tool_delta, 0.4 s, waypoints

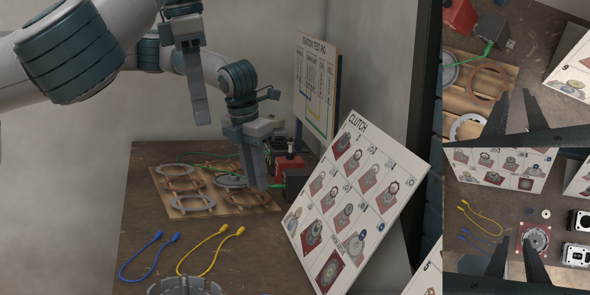R -30 233 1050, 17 99 2, 10 0 -99, 28. L 87 479 1431, 19 97 15, 61 0 -79, 28. Base. Camera 561, 0 26 96, 100 -1 0

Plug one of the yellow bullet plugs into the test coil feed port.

R500500500500500500500 L401555503515502445500 B500500500
